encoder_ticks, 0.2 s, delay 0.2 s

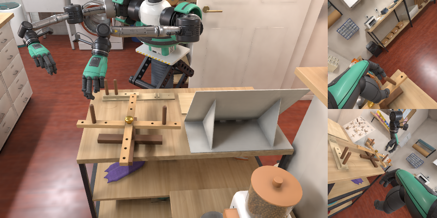R joints 92 38 -78 57 134 -69 -70, 632 -141 154, 6 34 -94, 17 93 34, 44, tips 15 17 125, 24 77 125, 6 77 125, -10 40 66, -21 39 59. L joints 117 36 -103 77 67 -76 72, 677 219 212, 7 1 -100, -88 -46 -6, 32, tips 15 -24 124, 24 -70 125, 6 -70 125, -10 -41 66, -21 -39 60. Torso joints 230. Base. Camera 1159 911 757, -64 -48 -61, -62 79 3
3091,2481,1157,2695,3571,1263,1247,44,15,17,125,24,77,125,6,77,125,-10,40,66,-21,39,59,3379,2455,874,2921,2816,1188,2865,32,15,-24,124,24,-70,125,6,-70,125,-10,-41,66,-21,-39,60,230,0,0,2048

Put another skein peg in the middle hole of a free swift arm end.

3088,2480,1157,2692,3571,1263,1244,44,15,17,125,24,77,125,6,77,125,-10,40,66,-21,39,59,3403,2508,864,3157,2807,1110,3017,31,15,-24,124,24,-70,125,6,-70,125,-10,-41,66,-21,-39,59,231,0,0,2048
